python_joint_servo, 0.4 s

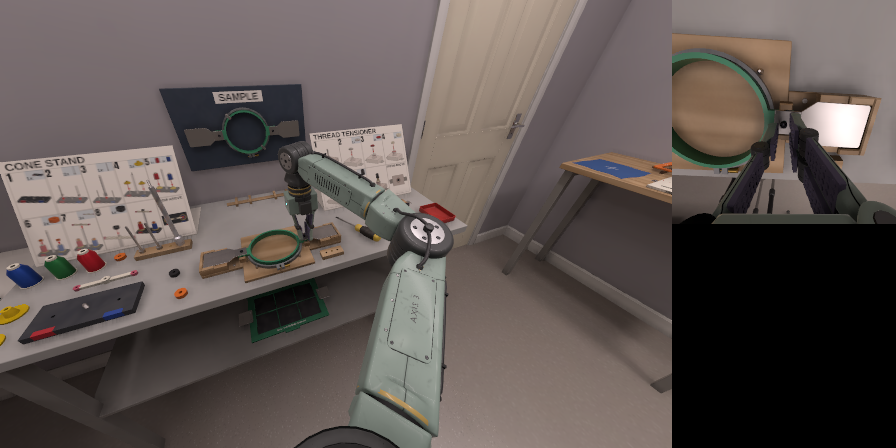R joints 23 97 -79 78 95 -102 -154, 790 171 38, 0 0 -100, 52 -86 0, 13. Torso joints 597. Base. Camera 243 10 482, 80 9 -59, 11 -99 0
arm.servo_j([0.394, 1.697, -1.385, 1.367, 1.657, -1.778, -2.693])
arm.gripper.move(0.013)
torso.move(0.597)
base.move(0.000, 0.000, 0.000)

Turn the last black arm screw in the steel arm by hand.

arm.servo_j([0.388, 1.723, -1.415, 1.364, 1.689, -1.752, -1.819])
arm.gripper.move(0.006)
torso.move(0.596)
